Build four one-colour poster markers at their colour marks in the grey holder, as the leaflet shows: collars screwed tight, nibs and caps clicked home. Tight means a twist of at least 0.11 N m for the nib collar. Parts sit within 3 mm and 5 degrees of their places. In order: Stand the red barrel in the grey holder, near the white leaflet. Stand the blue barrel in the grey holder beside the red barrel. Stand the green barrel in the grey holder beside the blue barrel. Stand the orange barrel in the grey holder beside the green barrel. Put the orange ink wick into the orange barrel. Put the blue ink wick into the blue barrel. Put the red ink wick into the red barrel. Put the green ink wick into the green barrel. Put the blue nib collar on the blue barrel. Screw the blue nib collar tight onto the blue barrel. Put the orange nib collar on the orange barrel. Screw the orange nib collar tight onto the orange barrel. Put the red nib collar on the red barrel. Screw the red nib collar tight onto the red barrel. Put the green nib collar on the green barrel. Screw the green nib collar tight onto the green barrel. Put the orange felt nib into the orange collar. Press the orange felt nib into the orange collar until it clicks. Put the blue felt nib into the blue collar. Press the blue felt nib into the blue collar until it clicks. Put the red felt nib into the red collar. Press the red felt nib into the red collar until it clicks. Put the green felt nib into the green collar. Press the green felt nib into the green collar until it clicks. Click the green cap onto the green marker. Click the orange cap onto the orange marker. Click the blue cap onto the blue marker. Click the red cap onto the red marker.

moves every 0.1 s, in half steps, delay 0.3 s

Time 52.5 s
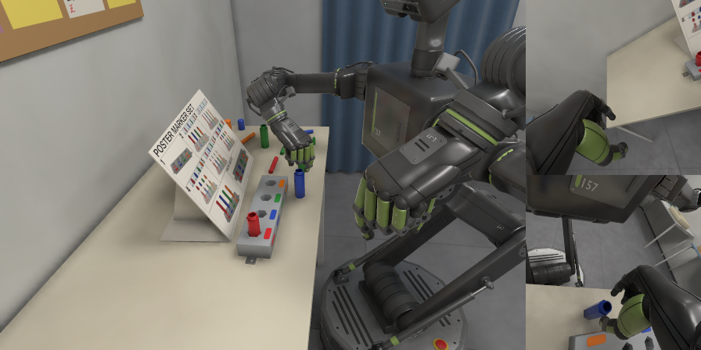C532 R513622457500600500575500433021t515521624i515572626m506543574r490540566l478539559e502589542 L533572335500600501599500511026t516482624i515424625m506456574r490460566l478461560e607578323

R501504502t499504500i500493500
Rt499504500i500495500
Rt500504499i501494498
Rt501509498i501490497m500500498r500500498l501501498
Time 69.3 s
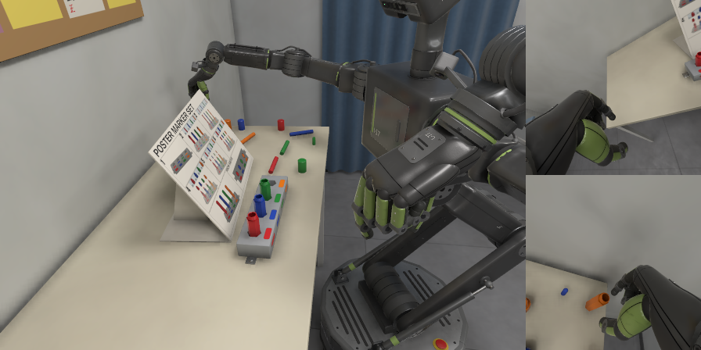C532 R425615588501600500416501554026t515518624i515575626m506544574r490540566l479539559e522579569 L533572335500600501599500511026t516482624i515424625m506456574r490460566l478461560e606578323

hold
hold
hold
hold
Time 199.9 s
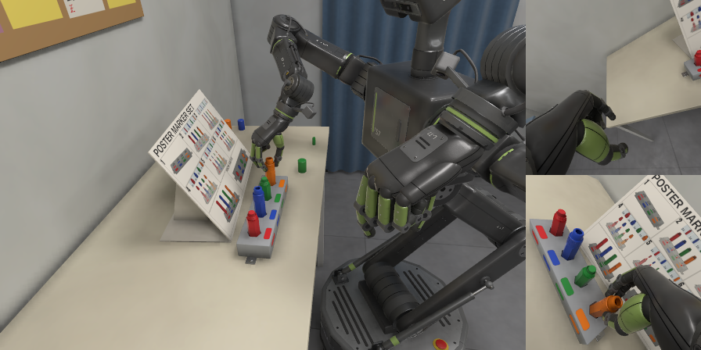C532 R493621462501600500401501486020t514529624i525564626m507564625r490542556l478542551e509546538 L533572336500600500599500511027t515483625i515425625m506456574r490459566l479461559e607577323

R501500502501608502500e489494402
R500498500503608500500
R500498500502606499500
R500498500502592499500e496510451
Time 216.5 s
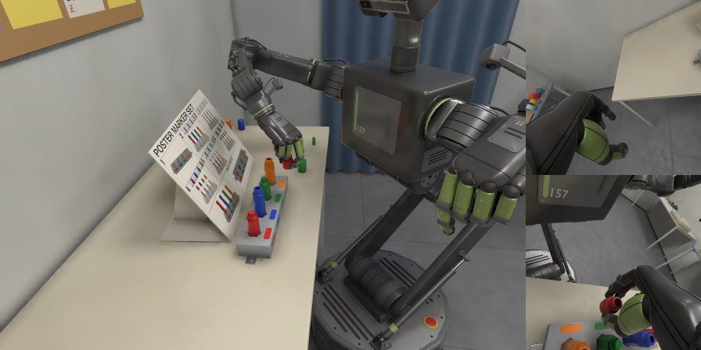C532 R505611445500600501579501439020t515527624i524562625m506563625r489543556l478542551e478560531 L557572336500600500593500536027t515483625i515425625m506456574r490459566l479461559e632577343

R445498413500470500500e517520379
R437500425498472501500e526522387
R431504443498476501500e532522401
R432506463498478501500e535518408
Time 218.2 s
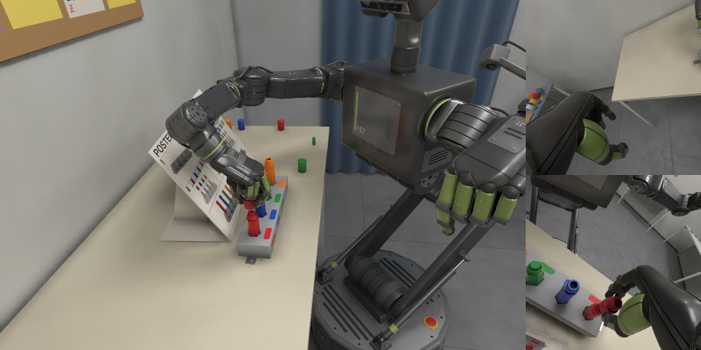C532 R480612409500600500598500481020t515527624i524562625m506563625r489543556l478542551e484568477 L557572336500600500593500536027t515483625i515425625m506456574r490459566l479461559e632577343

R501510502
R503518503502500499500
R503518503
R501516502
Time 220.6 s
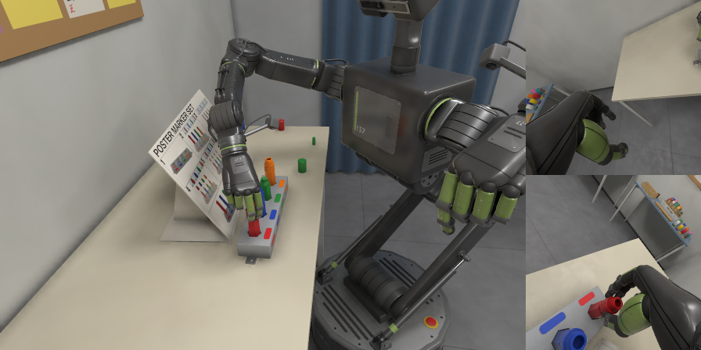C532 R480620408499600500516500401020t515527624i524562625m506563625r489543556l478542551e480553504 L557572336500600500593500536027t515483625i515425625m506456574r490459566l479461559e632577343

R499508508503554500500e605436426
R498508507503548500500e572468445
R498508507501546502500e549484459
R499510508501554502500e542492460
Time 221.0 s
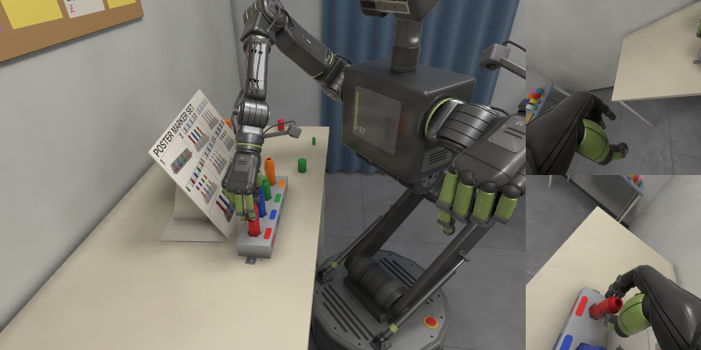C532 R481619408500600500463500407020t514527624i524562625m506563625r489543556l478542551e501527491 L557572336500600500593500536027t515483625i515425625m506456574r490459566l479461559e632577343

R499510506501576502500e528504458
R501508504501594502500e504522461
R501506504501600502500e479540460
R500506503500602500500e463556455
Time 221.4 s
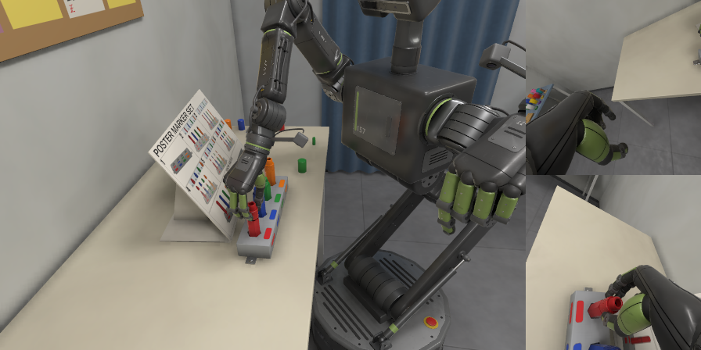C532 R480619408500600500432500427020t516527624i524562625m506562625r489543556l478542551e513522483 L557572337500600500593500536027t515483625i515425625m506456574r490459566l479461559e632577343

R500504503500602500500e457572452
R501502502500602500500e458586449
R501500502500602500500e459598448
R501500502500594500500e467598454
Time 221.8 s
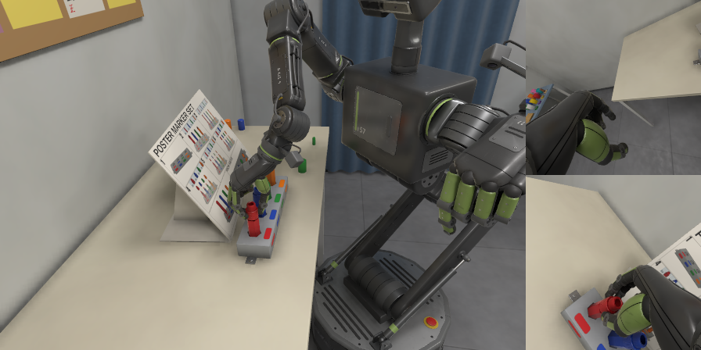C532 R480619408500600500400500491020t516527624i524562625m506562625r489543556l478542551e509529475 L557572336500600500593500536027t515483625i515425625m506456574r490459566l479461559e632577343

R501500502500574500500e480580464
R501498504500550500500t501509498i499494498m500496499e489556475
R501498504500522500500t500502500i500499500m500499500
R501500502t500498500i500502500m500502500e496516498
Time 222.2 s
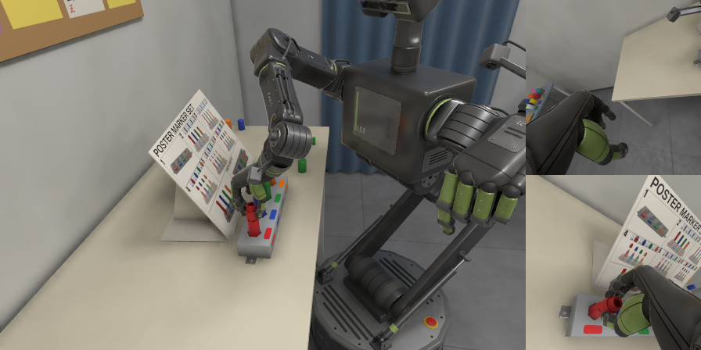C532 R480619409500600499421501561020t516527624i524562625m506563625r489543556l478542551e500548466 L557572336500600500593500536027t515483625i515425625m506456574r490459566l479461559e632577343

Rt500496500i500504500m500504500e496512498
R501500502500492500500t501496500i500505500m500505500
R501500502500472500500e483508514
R501498502500446500500t500499500i500504500m500503500r500499502l500499502e464518532
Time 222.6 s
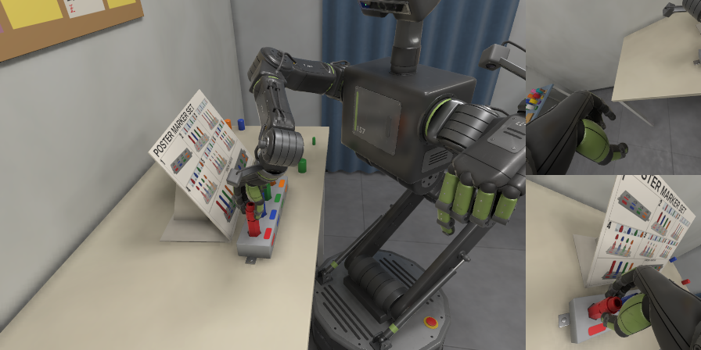C532 R480619409500600500436500577023t515526624i524563626m506564625r489543556l478542551e498555463 L557572336500600500593500536027t515483625i515425625m506456574r490459566l479461559e632577343

R503498503500420500500t499501500m500502500r501497504l501498503e446534551
R503496503497404500500t499501500i499502500r500498506l501498505e443526566
R500498503497400500500r500499504l501499503e449516574
R500498503500398500500
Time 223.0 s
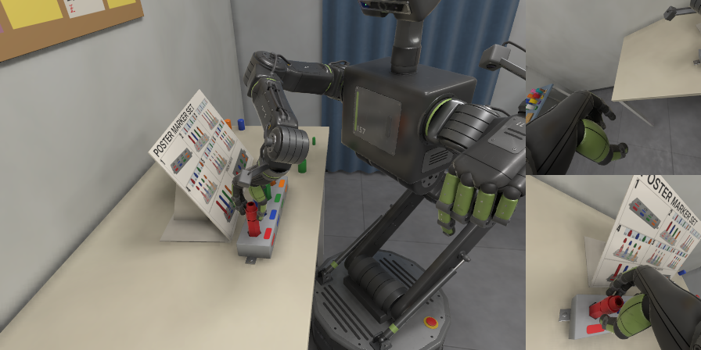C532 R481620409501600501421500561031t516522624i524569626m506569625r489543556l478541551e494558467 L557572336500600501593500536027t515483625i515425625m506456574r490459566l479461559e632577343

R501500504500398500500r500500502l500500502
R501498504500398500500
R501498504500398500500r500500502e471516581
R500498503499400498500r500500502l500500502
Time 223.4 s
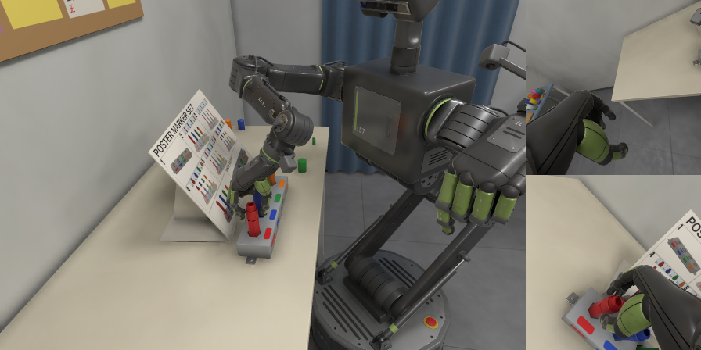C532 R481620409500600501400501490032t515523624i524570626m506570625r490541562l478540556e482562483 L557572336500600500593500536027t515483625i515425625m506456574r490459566l479461559e632577343

R500498503499406498500r500500502
R498498501499412498500r500500502
R498498501499416498500l501500501
R498498501499420498500
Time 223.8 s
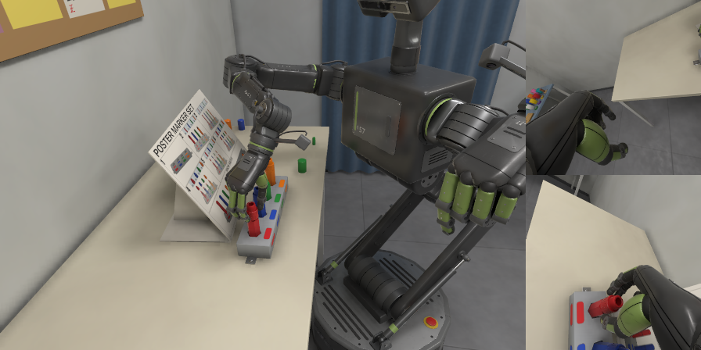C532 R481620409500600501435501424032t515523624i523570626m506570625r490540564l478539558e476566501 L557572336500600500593500536027t515483625i515425625m506456574r490459566l479461559e632577343

R497498503499420498500
R498498501500420500500e498558473
R498498501500418500500e504570458
R498500501500410500500
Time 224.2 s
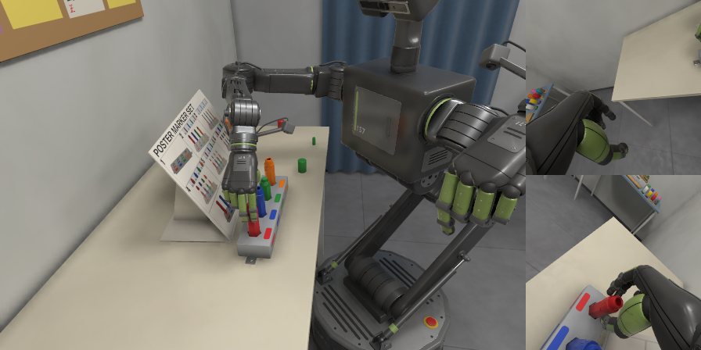C532 R480620409499600500494500400032t515523624i523570626m506570625r490540566l479539559e474573508 L557572336500600500593500536027t515483625i515425625m506456574r490459566l479461559e632577343

R500500503500402500500t500503500i500496500m500496500
R501496502498414501500t500505500i500495500m500495500
R501498502498434501500i500494500m500495500
R500498503500462500500t500504500i500494500m500495500
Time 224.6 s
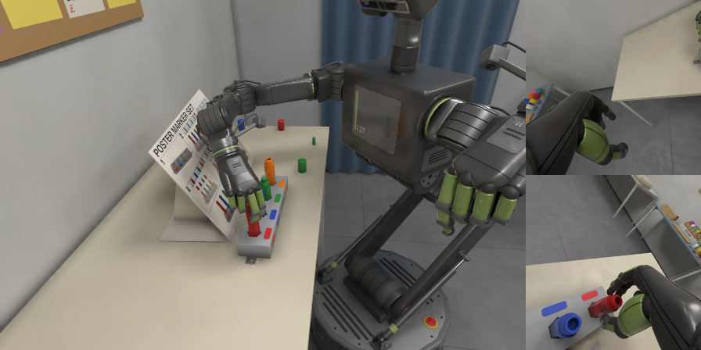C532 R480621409500600500555500416032t515523624i523570626m506570625r490540566l479539559e475585499 L557572336500600500593500536027t515483625i515425625m506456574r490459566l479461559e632577343

R500496503t500499500i500499500m500495500
Rt500502499i500498499m500499499
Rt500509498i499495498m500497498r500500499l500500499
Rt501516496i499492498m500496497r500500497l500500497
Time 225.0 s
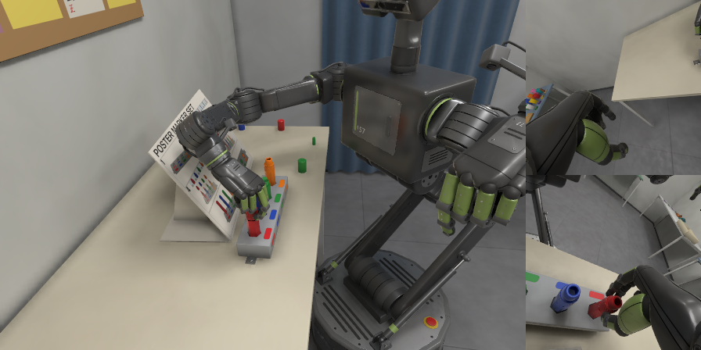C532 R480620409500600499588499452024t516527625i524566626m506565626r490540566l479539559e478586487 L557572336500600501593500536027t515483625i515425625m506456574r490459566l479461559e632577343

R501498502498506501500t501517496i499491498m500494498l501500497
R501498502498524501500m500493498r500500497
R501498504500548500500r500500497l501501498
R499498506500576500500i498490497m500493497l500500498e478496568
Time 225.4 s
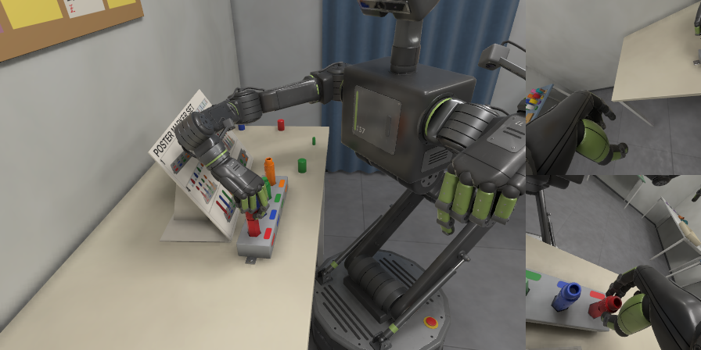C532 R480620409500600500588500453022t516528624i524565625m506564625r490540565l479539558e478586486 L557572336500600500593500536027t515483625i515425625m506456574r490459566l479461559e632577343

R501498504500594500500r500500497l500500498
R501498504500594500500r500500497l500500498
R503498503499590498500
R503498503499588498500i499491497r500501497l500501498e496462532
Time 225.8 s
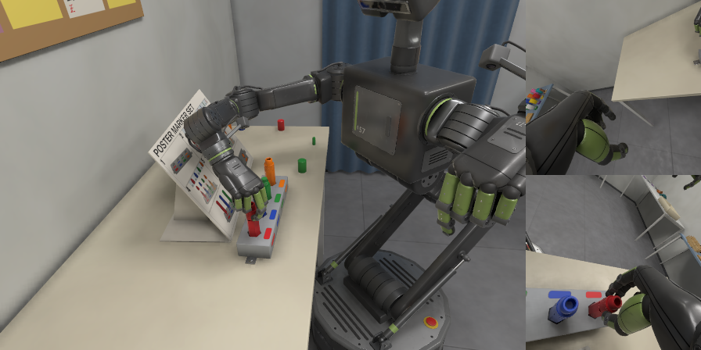C532 R480620409499600500567500425021t515529624i524565626m506564625r490540561l479540555e475586496 L557572336500600501593500536027t515483625i515425625m506456574r490459566l479461559e632577343

R503498503500586500500e499470514
R501500502498588501500
R503500500500592500500r500501499l500501499
R503498500500596500500
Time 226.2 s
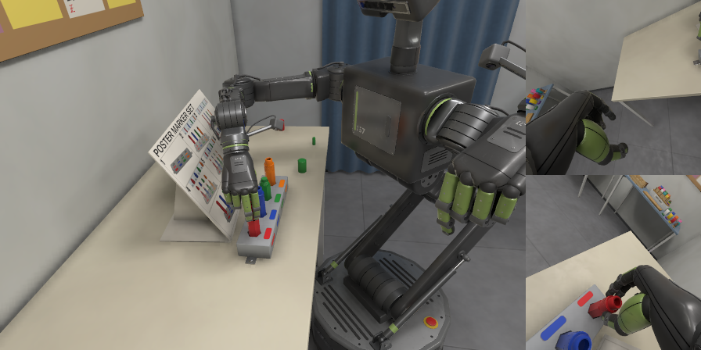C532 R480620409500600501504501400021t515528624i524565626m506564625r490540558l479540553e473580507 L557572336500600501593500536027t515483625i515425625m506456574r490459566l479461559e632577343

R503498500500600500500
R501500502500604500500r500501499e521474422
R501498502500606500500
R501498502503606500500e537480407
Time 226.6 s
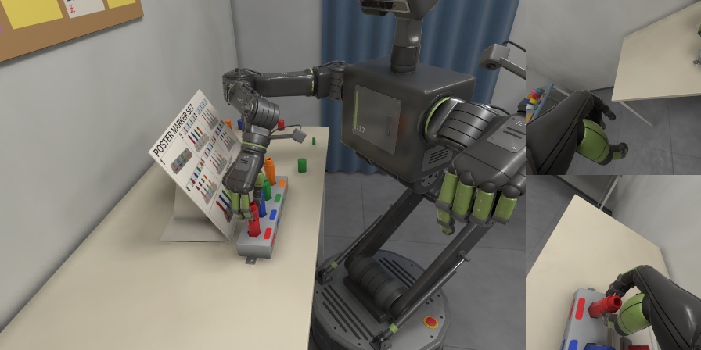C532 R481620409500600501440501420021t515528624i524564625m506563625r490542557l478541552e474576502 L557572336500600500593500536027t515483625i515425625m506456574r490459566l479461559e632577343

R503500500503604500500e548456408
R503498500503604500500t503516496e559438414
R501498502500604500500
R500498500500600500500e548508429
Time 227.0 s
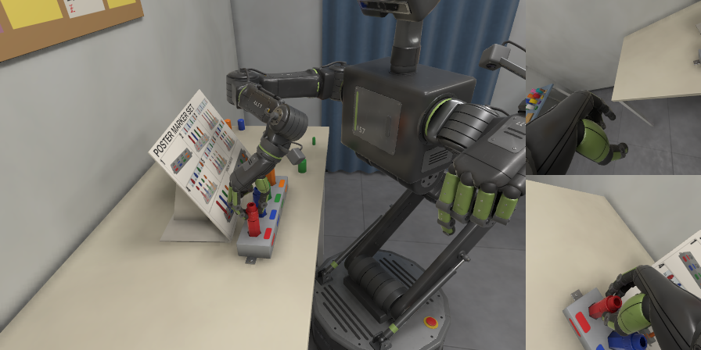C532 R481620409501600500401501485021t515528624i524564625m506564625r490542556l478542551e480571485 L557572336500600500593500536027t515483625i515425625m506456574r490459566l479461559e632577343

R501498502502580499500e540506445
R501496502502556499500t502511497i499494499m500495499
R501496502500528500500t501503500i500498500m500499500e520492481
R501498502500506500500t500499500i500501500m500501500
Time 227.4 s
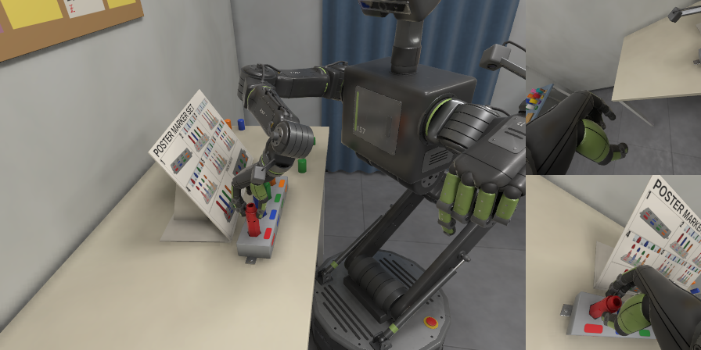C532 R481620408500600499419500559021t515528624i524564625m506563625r490543556l478542551e490565468 L557572336500600500593500536027t515483625i515425625m506456574r490459566l479461559e632577343

Rt500496500i500503500m500503500
R501498502500492500500t500495499i500505499m500505499
R501500504500474500500t500496500
R501500504500452500500m500503500r500499502l500499501
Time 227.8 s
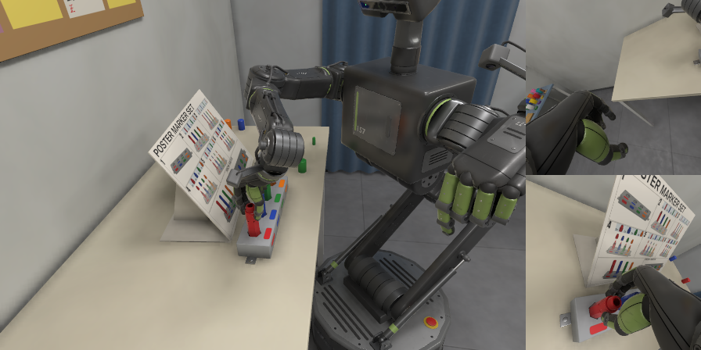C532 R481620408500600500437500577023t515527625i524565626m506565626r490543556l478542551e494564464 L557572336500600500593500536027t515483625i515425625m506456574r490459566l479461559e632577343

R501498504500426500500r500499504e466494547
R501498504500404500500t500501500l501498505e460486562
R501498504499396498500i499500500r500499506l501499504
R501498504500396500500
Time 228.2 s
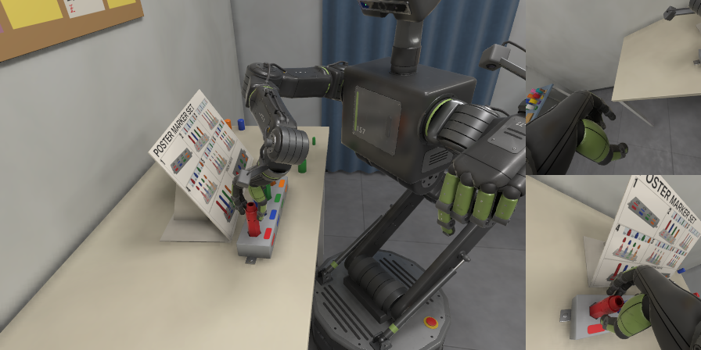C532 R481620408500600500423500563033t515522625i524570625m507569625r490542556l478541551e492563467 L557572336500600501593500536027t515483625i515425625m506456574r490459566l479461559e632577343

R501498504500396500500r500499505l500500502
R501500504500396500500r500500502
R500500503499396498500r500500502l500500502
R500498503499396498500l500500502e474526581
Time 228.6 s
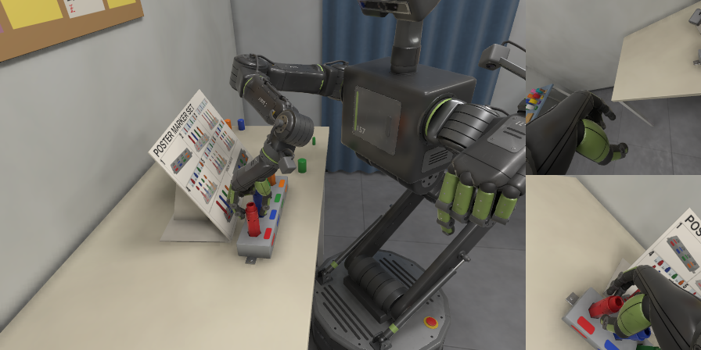C532 R481620409500600501400500492032t515523625i524570625m507570625r490541563l479540556e483561483 L557572336500600500593500536027t515483625i515425625m506456574r490459566l479461559e632577343

R498498504499406498500
R498496501499412498500
R498498501499418498500l501500501
R498498501499420498500
